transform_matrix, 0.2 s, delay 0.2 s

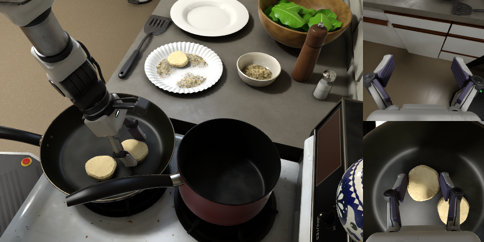R 503 -507 57, 34 -29 -90, -65 -76 0, 58. L 594 295 221, 69 -38 -62, -54 -84 -8, 96. Camera 382 -922 647, 32 56 -76, 88 -48 2
right matrix: 0.681 -0.651 0.335 0.503 -0.585 -0.759 -0.286 -0.507 0.440 -0.001 -0.898 0.057; gripper: 0.058
left matrix: 0.489 -0.540 0.685 0.594 -0.392 -0.838 -0.381 0.295 0.779 -0.082 -0.621 0.221; gripper: 0.096

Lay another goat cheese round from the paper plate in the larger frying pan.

right matrix: 0.680 -0.653 0.335 0.501 -0.586 -0.758 -0.287 -0.507 0.441 -0.001 -0.898 0.055; gripper: 0.057
left matrix: 0.488 -0.539 0.686 0.593 -0.391 -0.838 -0.381 0.296 0.781 -0.082 -0.619 0.221
